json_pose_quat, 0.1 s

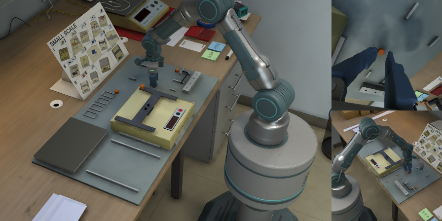R 604 -137 49, 7 -19 -98, 35 -91 21, 24. Base. Camera -149 1273 1259, 33 -67 -66, -89 -45 1
{"arm": {"position": [0.604, -0.137, 0.049], "rotation": [0.102, 0.978, 0.183, 0.018], "gripper": 0.024}, "base": [0.000, 0.000, 0.000]}

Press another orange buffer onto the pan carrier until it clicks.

{"arm": {"position": [0.605, -0.137, 0.033], "rotation": [0.102, 0.978, 0.183, 0.017]}}
